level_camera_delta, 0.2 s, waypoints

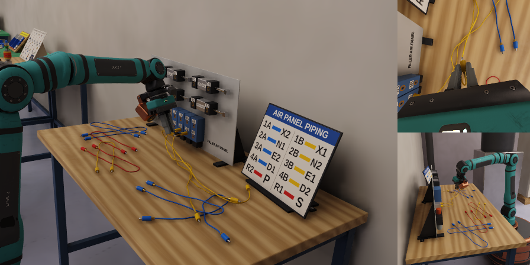R -83 465 1375, 34 91 -23, -55 0 -84, 12. Base. Camera 617, 2 32 95, 100 -5 0

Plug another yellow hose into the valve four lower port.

R510490560499433491488 B500500500
